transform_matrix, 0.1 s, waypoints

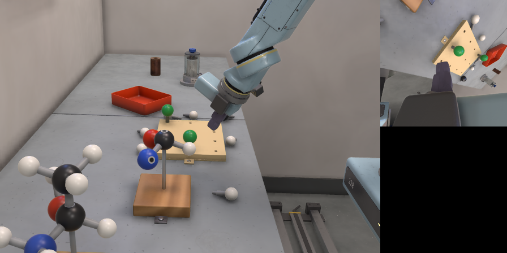R 503 -76 124, 36 -32 -88, 75 -45 48, 0. Base. Camera 554 819 475, 0 -93 -37, -100 -1 3
matrix: 0.549 0.753 0.361 0.503 0.832 -0.454 -0.319 -0.076 -0.076 0.476 -0.876 0.124; gripper: 0.000
base: 0.000 0.000 0.000

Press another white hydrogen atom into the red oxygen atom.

matrix: 0.528 0.778 0.340 0.493 0.846 -0.446 -0.293 -0.106 -0.076 0.442 -0.894 0.114
